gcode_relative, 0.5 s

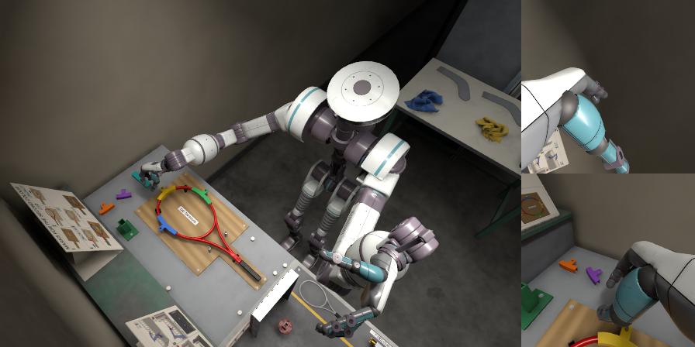R 645 -649 141, 42 2 -91, 13 -99 3, 22, tips 21 28 153, 22 87 155, 9 55 93. L 714 324 905, 69 -70 16, -71 -63 31, 119, tips 21 14 152, 30 -130 154, 6 -130 154. Base. Camera 961 322 1596, -44 -35 -83, -68 73 5

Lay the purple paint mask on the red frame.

T1 G91 G1 X37.0 Y-70.9 Z-58.3 A2.2 B-0.4 C-27.7 S22.4
